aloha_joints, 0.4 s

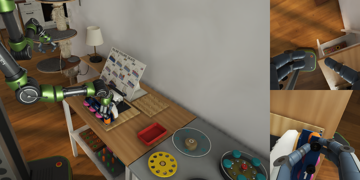R joints -12 9 73 25 -54 136, 545 -89 105, -4 -4 -100, -69 -72 6, 17, tips 0 -18 145, 12 16 146, -12 16 147. L joints 82 2 106 41 -101 104, 204 601 249, 0 0 -100, 100 -7 0, 38, tips 0 28 129, 12 -27 131, -12 -27 130. Torso joints 837. Base. Camera 406 -1079 960, 25 79 -56, 96 -28 3
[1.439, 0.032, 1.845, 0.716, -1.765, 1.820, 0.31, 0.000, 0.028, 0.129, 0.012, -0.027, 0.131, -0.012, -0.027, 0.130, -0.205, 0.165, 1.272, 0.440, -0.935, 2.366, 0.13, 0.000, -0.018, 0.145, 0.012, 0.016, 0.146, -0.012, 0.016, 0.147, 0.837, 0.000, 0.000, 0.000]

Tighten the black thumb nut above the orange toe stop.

[1.439, 0.032, 1.845, 0.716, -1.765, 1.820, 0.31, 0.000, 0.028, 0.129, 0.012, -0.027, 0.131, -0.012, -0.027, 0.130, -0.187, 0.189, 1.243, 0.549, -1.047, 2.094, 0.13, 0.000, -0.019, 0.145, 0.012, 0.017, 0.146, -0.012, 0.017, 0.147, 0.837, 0.000, 0.000, 0.000]
